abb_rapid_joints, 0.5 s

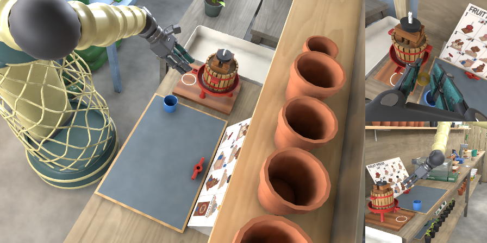R joints 111 5 58 121 -138 -67 -62, 635 199 208, 70 22 -68, 31 -95 0, 30. Torso joints 776. Base. Camera 962 -488 1010, -22 49 -84, 86 51 8
MoveAbsJ [110.9,5.1,58.3,121.1,-138.4,-67.5,-62.1], vmax, fine, tool0;
g_MoveTo 30.4;
Set_torso [775.8];
Set_base [0.0,0.0,0.0];

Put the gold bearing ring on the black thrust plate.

MoveAbsJ [115.3,2.5,62.4,108.4,-128.3,-55.4,-77.2], vmax, fine, tool0;
g_MoveTo 0.0;
Set_base [0.1,0.0,0.0];
